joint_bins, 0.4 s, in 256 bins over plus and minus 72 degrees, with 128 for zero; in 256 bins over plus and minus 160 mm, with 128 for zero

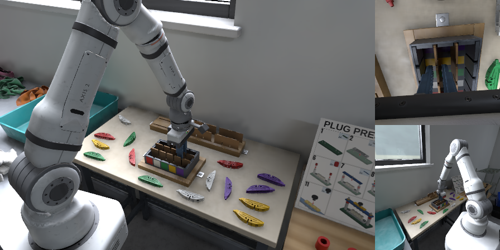R joints 23 30 124 0 26 -104, 454 -172 52, 0 0 -100, -99 16 0, 15. Torso joints 533. Base. Camera -243 -420 688, 78 25 -57, 31 -95 0

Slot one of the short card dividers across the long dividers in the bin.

128 124 128 128 132 128 34 128 128 128 128
